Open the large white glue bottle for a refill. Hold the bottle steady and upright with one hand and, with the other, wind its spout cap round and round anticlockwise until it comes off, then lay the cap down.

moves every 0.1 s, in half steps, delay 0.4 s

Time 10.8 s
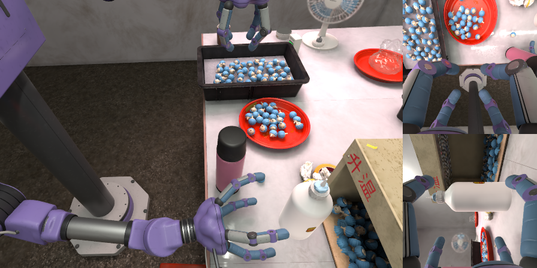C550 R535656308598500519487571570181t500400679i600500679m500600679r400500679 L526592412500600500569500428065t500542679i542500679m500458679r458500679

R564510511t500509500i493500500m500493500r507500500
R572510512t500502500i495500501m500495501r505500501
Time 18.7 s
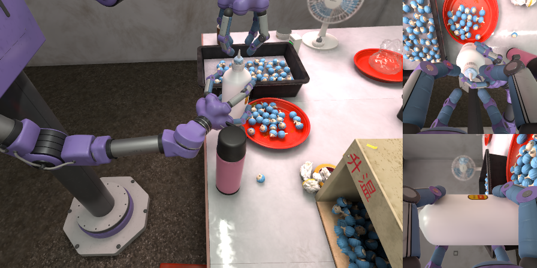C550 R525639412560500580443571542128t500425679i573498679m499572679r429502679 L526601412500600500569500428055t500537679i537500679m500463679r463500679

L500512500t500504502i505500502m500495502r495500502
Lt500503502r494500502
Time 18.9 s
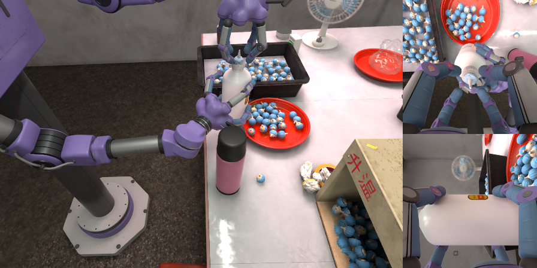C550 R525639412560500580443571542128t500425679i573499679m499572679r429502679 L526607412500600500569500428049t500535677i534500677m500466677r466500677

Li507500503m500492503r493500503
Lt500497501i499500502m500501502r501500502
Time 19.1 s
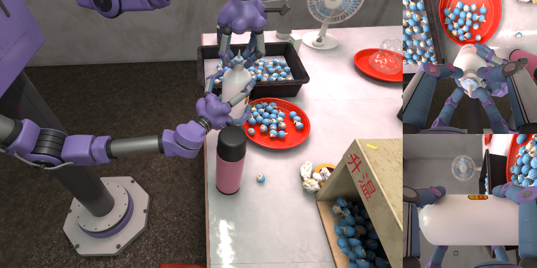C550 R525639412560500580443571542128t500425679i573499679m499572679r429502679 L526609412500600500569500428044t500533677i530500676m500470676r470500676

Lt500495501i497500501m500503501
Lt500495500i495500500m500505500r506500500
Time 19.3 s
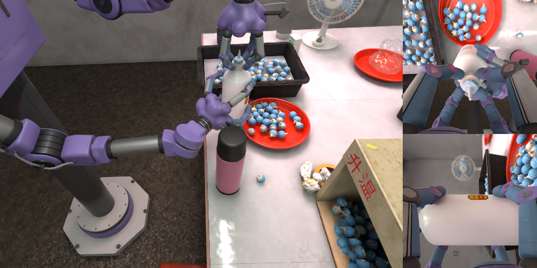C550 R526639412560500580443571542128t500425679i573499679m499572679r429502679 L526610412500600500569500428047t500534678i532500677m500468677r467500677

Lt500494500i494500500m500506500r506500500
Lt500494500i494500500m500506500r506500500
